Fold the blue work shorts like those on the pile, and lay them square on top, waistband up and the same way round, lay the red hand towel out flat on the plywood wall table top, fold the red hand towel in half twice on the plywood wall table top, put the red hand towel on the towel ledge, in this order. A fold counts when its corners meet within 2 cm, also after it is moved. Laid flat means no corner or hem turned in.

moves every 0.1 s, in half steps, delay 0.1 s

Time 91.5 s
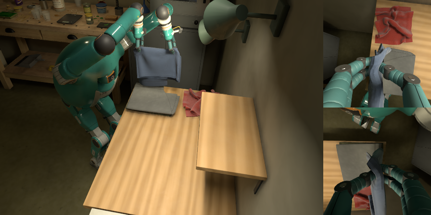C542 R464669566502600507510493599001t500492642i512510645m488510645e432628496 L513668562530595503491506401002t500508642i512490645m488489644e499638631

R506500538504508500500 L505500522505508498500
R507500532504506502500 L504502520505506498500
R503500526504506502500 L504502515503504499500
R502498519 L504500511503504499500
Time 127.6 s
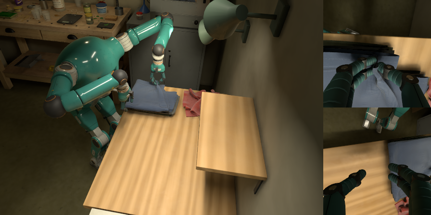C542 R453711488505595530523469592044t500469646i512530647m488530647e388666430 L491728566500600500599500483000t500508644i512490646m488491646e504653638

L510500498
L510500498
L508498497
L508498497m500499500
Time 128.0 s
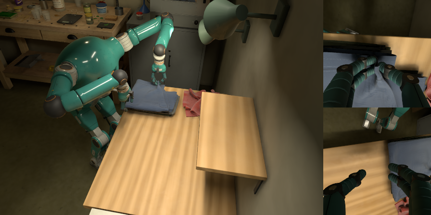C542 R453711488505595530523469592044t500469646i512530647m488530647e388666430 L493728565500600500599500483002t500510644i512490647m488491646e504653638

L510500498
L507500499t500501501
hold
Li500499500
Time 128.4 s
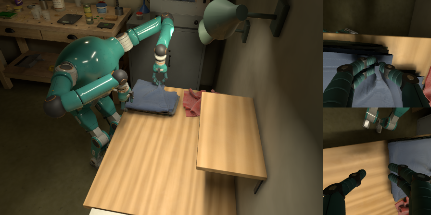C542 R453711488505595530523469592044t500469646i512530647m488530647e388666430 L495728565500600500599500483003t500510645i512490647m488490646e504653638

Li500500499
Lm500501500
hold
L503500499i500500501m500501500
L504500500t500502500i500498501m500498500
L504500500t500507500i500494501m500493500
L505500498t500508500i500493500m500492500
